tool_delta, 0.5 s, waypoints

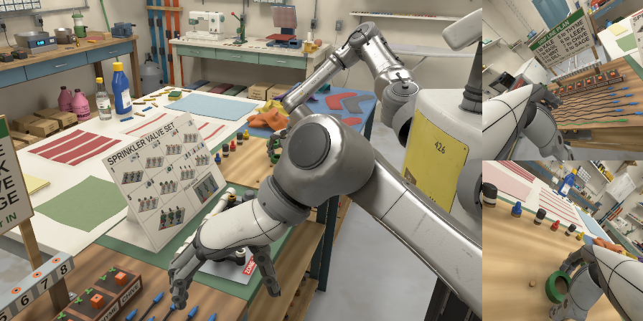R 155 699 1390, 0 100 0, -55 0 84, 68, tips 12 9 134, 25 93 135, 7 93 135, -11 44 71. L -14 388 383, 0 100 0, 100 0 4, 104, tips 9 10 133, 25 -112 135, 7 -113 135, -11 -113 131. Base. Camera 1567, 0 46 89, 100 -1 0

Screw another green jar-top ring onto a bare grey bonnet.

R500500499500500500485t502507500i501492500m500491500r500500499 L500500500500500500500
